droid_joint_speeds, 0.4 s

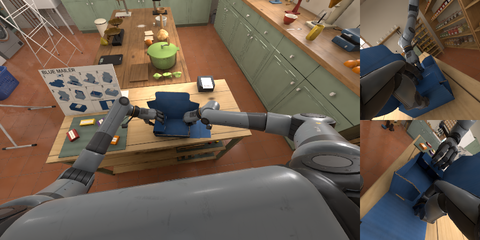R joints 34 55 -72 102 65 -29 -28, 491 -122 799, 13 -3 -99, 24 97 0, 0, tips 16 36 123, 24 48 124, 6 51 124, -13 53 120. L joints 17 25 -21 88 83 -77 -75, 494 76 855, -2 -33 -94, 7 94 -34, 45, tips 16 -14 124, 26 -79 125, 6 -73 125, -15 -78 121. Torso joints 753. Head -8 59. Camera 114 -9 1492, 51 -7 -85, -14 -99 0

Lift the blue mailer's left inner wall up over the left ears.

[0.00, 0.00, 0.00, 0.00, 0.00, 0.00, 0.00, 1.00, 0.000, 0.000, 0.000, 0.000, 0.000, 0.000, 0.000, 0.000, 0.000, 0.000, 0.000, 0.000, -0.01, -0.07, 0.19, -0.23, 0.35, -0.09, -0.30, 0.55, 0.000, 0.000, 0.000, 0.000, 0.000, 0.000, 0.000, -0.009, 0.001, 0.000, 0.000, 0.000, 0.001, 0.00, 0.00]
